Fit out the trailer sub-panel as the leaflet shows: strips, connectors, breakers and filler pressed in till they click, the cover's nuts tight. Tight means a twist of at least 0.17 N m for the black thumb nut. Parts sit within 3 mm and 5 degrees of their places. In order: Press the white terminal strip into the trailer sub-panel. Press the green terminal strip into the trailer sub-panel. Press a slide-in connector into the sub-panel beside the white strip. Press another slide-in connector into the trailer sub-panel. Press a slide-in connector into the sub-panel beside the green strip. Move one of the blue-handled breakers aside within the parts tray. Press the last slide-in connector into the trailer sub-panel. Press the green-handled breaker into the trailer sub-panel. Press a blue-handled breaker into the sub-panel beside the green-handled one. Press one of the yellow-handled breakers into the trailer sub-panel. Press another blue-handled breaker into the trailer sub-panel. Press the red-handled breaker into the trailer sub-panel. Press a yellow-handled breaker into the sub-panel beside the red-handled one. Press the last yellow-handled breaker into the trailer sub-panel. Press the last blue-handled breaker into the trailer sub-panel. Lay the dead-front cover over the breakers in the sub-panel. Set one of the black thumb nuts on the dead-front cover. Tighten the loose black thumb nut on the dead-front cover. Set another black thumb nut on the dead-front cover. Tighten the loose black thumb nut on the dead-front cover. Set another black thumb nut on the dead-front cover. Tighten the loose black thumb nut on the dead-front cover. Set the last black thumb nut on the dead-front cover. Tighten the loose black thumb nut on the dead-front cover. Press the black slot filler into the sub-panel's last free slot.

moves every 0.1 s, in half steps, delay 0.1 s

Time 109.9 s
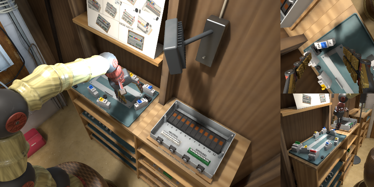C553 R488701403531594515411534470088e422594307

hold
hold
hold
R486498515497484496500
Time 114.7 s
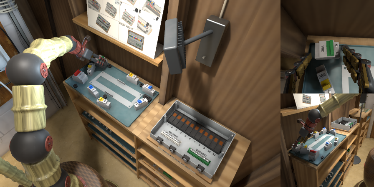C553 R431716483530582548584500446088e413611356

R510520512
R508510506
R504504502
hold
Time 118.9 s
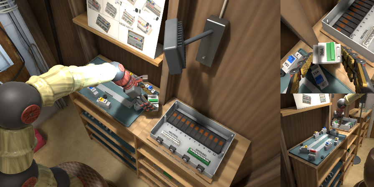C553 R513708395557582503502503400075e427597315

R498538486497506501500
R499526493498504499500
R499512497
hold
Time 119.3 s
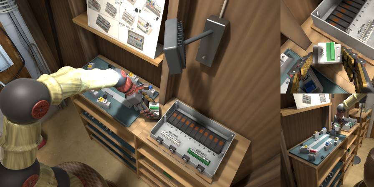C553 R513717391557582498496500400075e430599319

hold
hold
R501502498
R501506498
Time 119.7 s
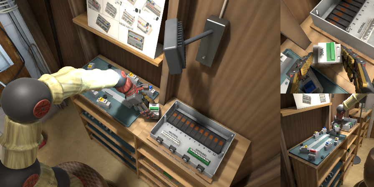C553 R513717391557582498496500400075e430599320

R500510496
R500508496497500501500
R499508497
R498506499500500500500
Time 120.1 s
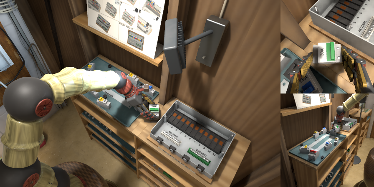C553 R513720391557582497496499400075e431600321

R499504497
hold
hold
R501500498500500500510
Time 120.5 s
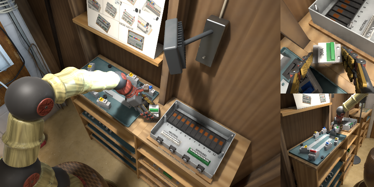C553 R513721391557582497496500400076e431600321

hold
hold
hold
hold
R500496496
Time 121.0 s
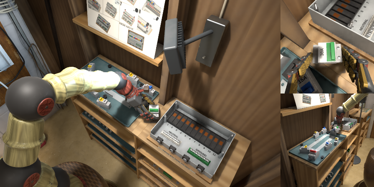C553 R513721392557582497496499400085e431600322

R500488496
R499474497
R500460496499500502500
R498454490498500504500
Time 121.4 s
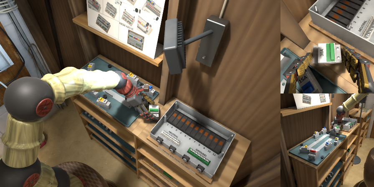C553 R513718391557582497496499400086e430599319

R497456487497498505500
R499466488
R500478491498500504500
R500490496
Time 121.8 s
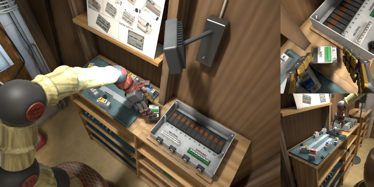C553 R513711389555584497497498400086e428597316

hold
hold
hold
R499486497502500505470
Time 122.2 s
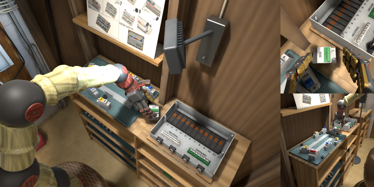C553 R513710389554584496497497400086e428597316

R497474496501500512500
R496462496501500516500
R492456498501500521500
R490456502503502526500
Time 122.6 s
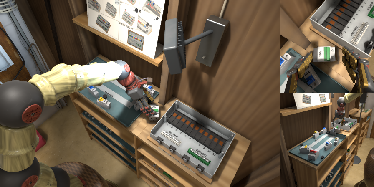C553 R512704389546589497497498400077e428595313

R492462507503502526500
R495474509502502523500
R498486508502502519500
R501502503501502512500
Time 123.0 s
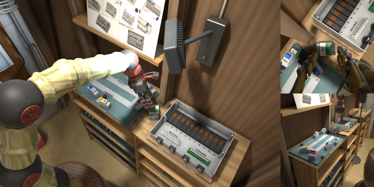C553 R510698391529596498496499400056e431594314

R503512499502500505500
R504508497501500503500
hold
hold
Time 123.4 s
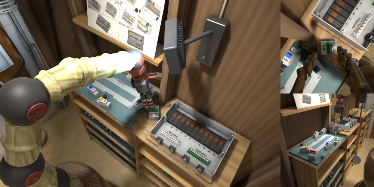C553 R511700391525597498496499400056e432595316

hold
R503512499
R507526499
R510538498
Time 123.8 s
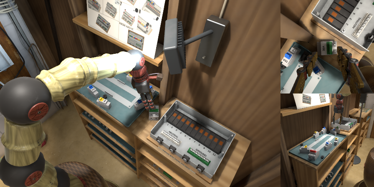C553 R511702392525597498496499400056e433595316

R513542497501498498500
R511540496
R508534497
R506526496
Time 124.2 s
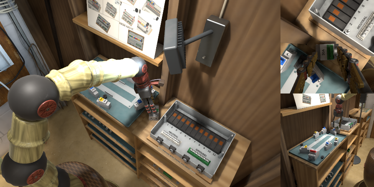C553 R514712392526597499497500400056e436597320

R505520498
hold
hold
R499496497
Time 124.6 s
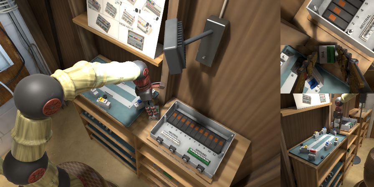C553 R515715392526597499497500400056e437598321

hold
R501498498502500501478
R501496498
hold
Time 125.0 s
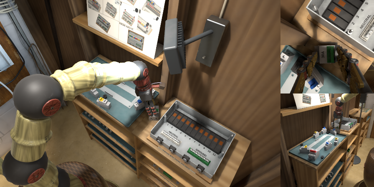C553 R515715392525597499497500400056e437598321

hold
hold
hold
hold
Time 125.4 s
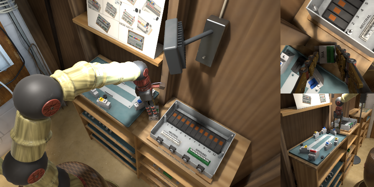C553 R515715391525597500497500400045e437598321

hold
hold
hold
R499494497
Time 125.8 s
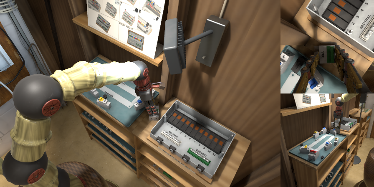C553 R515715391525597499497500400044e437598321

R499482497500502500500
R498462495
R492444485498508499500
R489432470497516501500
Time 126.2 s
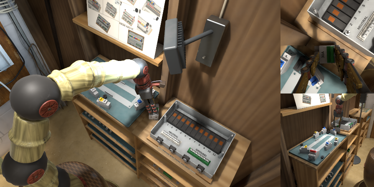C553 R514708390525597498494500400043e435596318

R488422453496524500500
R492420436494528499500
R508434419492532498500
R530454410491534495500
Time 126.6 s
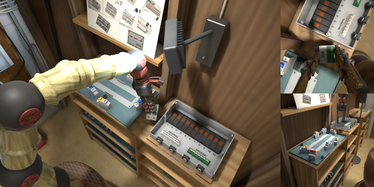C553 R512694380525596491477497403043e430593312

R558482417492532494500
R577506436493530492500
R585528474496528494500
R584540511503526495500
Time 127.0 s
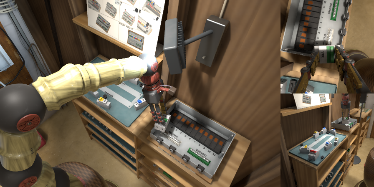C553 R525692365525595481455494411043e432593310

R569538541506520496500
R549528554507516499500
R532518556508512502500
R522512549508510502500
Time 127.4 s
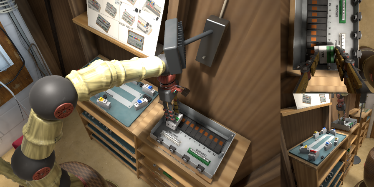C553 R539700374523596481443497418043e446599321

R517506538506508501500
R511502528506506501500
R506498514
hold
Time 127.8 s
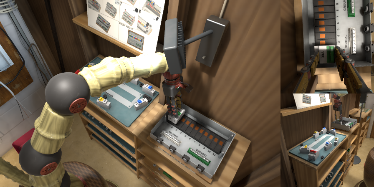C553 R542702381520597484438500422043e452602327

R498496499
hold
hold
hold
R497494501
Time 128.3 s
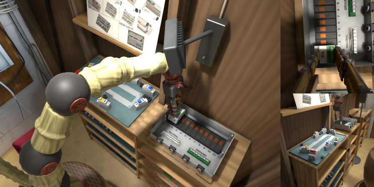C553 R542702382520597484438500421043e452602327

hold
hold
hold
R496498498503500499500
R497498496504500497500
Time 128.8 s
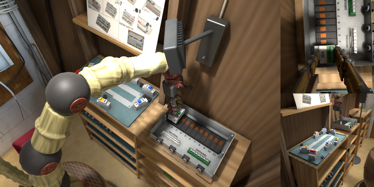C553 R542702382520597485438500421043e452602327

R496498496507500495500
R496500496508500493500
R496500496507500495500
R496500498505500498500
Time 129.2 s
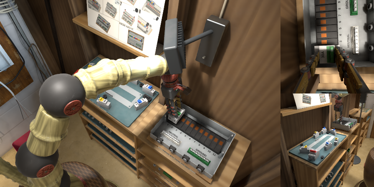C553 R542703381525596490438507422043e449601324

R498504499503500499500
R500506500
R498504499
R496500498496500503500
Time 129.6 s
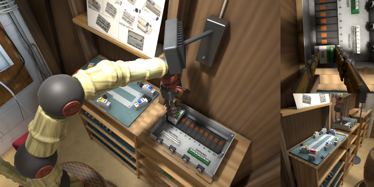C553 R542705381525596491438508422043e449601324

R498500499492500507500
R499502502489500508500
R499508502490500506500
R500512500494500504500
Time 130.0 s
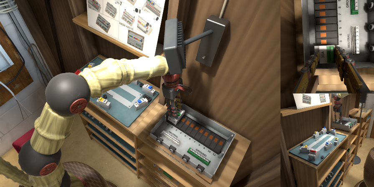C553 R542706382521597485438501421043e452602326

R498514499
R498520499502500501500
R499528497
R499534497
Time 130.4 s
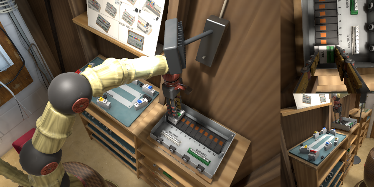C553 R543706382521597484438500421044e454603328

hold
R498532499
R498522499
R498510499
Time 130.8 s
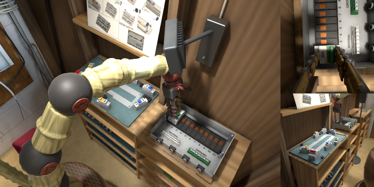C553 R543706382521597484438500421044e454604329

R498498499
R498490499
R498488499
hold
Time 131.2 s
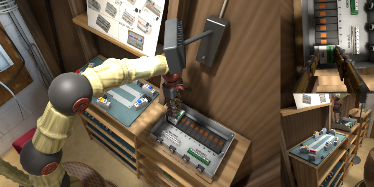C553 R543706382521597484438500421044e454603328

hold
R498488499499500502510
hold
hold
hold
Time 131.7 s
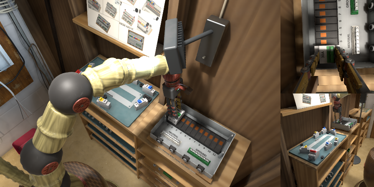C553 R543706382520597484438500421043e453603328

hold
R496498498
hold
R498500499500500500500
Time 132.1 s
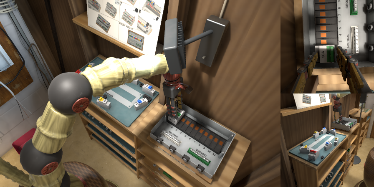C553 R543705382520597484438500421054e454603328

R492494503
R481486511
R468480515505504498500
R455478518511512496500
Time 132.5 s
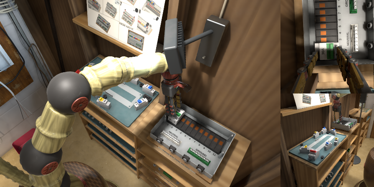C553 R540704384520597484438500421054e453603328

R450480515515520496500
R454488511518526496500
R461496510520528497500
R466500514520530497500
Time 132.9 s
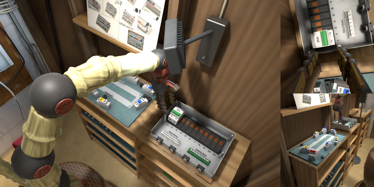C553 R531701387522597492427511433054e445599323

R470500516519532498500
R469500518518532500500
R470502519517532502500
R470502519517532502500
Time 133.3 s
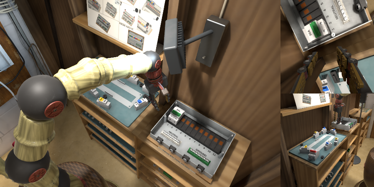C553 R523702392522597501412521458054e439597320

R473502522517532502500
R473502522517532502500
R475502523516532504500
R475504523516532504500
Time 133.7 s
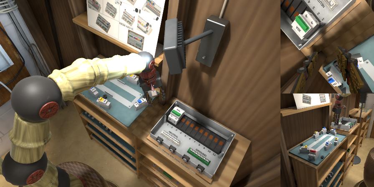C553 R517703397522597507404523483054e437597319

R476504526516534504500
R476504526515534505500
R478500527517532506500
R479500528517532506500
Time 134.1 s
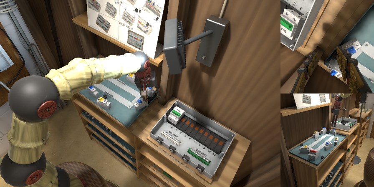C553 R513704403522597512403521508054e436597319

R480500530517532506500
R481502533517532506500
R484502537517532506500
R487502538516530508500
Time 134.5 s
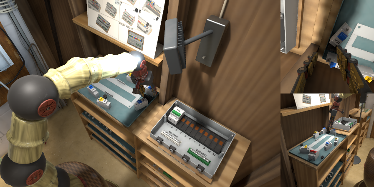C553 R509705410522596519407514534054e435597320

R488502537514528507500
R492500534514526507500
R494500530512522506500
R496500525511518505500
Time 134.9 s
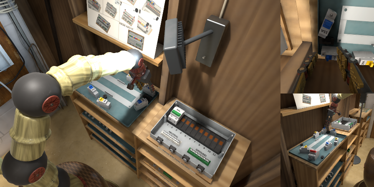C553 R507706419521595524417504555054e436598324

R496500521509514505500
R497496514507510504500
R498496508504506502500
hold
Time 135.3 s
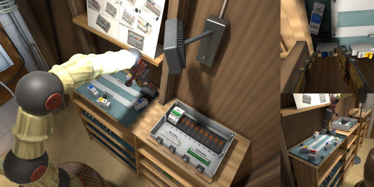C553 R506706423521594527421500562054e436599325

hold
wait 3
R501498494
hold
hold
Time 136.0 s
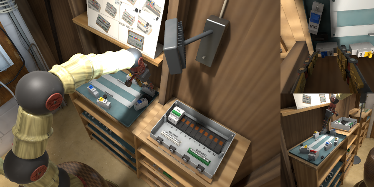C553 R506707423521594527422500562054e436599325

hold
R501496498500500500534
hold
hold
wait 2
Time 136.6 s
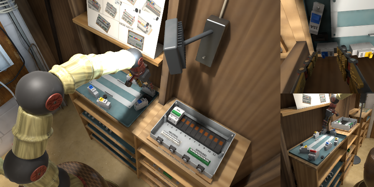C553 R506707423521594527422500562059e436599325

hold
hold
hold
hold
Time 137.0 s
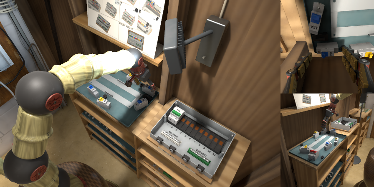C553 R506707423521594527422500562088e436599325

hold
R502504501
R504516504500498500500
R509530509500496500500
R511538510500496500500
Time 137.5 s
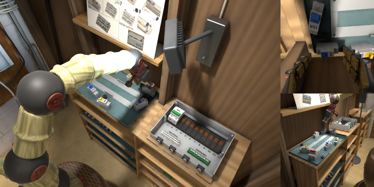C553 R507709424521594527421500561088e438600327

R511540510
R509538509
R507530508
R506520505
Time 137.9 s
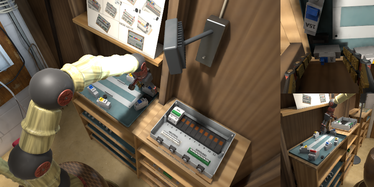C553 R509718426520594527420500560088e441603331

R504510502
R501502498
hold
hold
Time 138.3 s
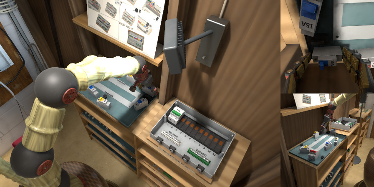C553 R510721427520594527420500560088e443604333

hold
R501498498500498500478
hold
hold
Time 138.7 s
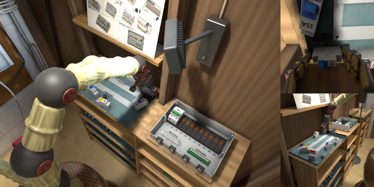C553 R510721427520594527420500560088e443604333

hold
hold
hold
hold
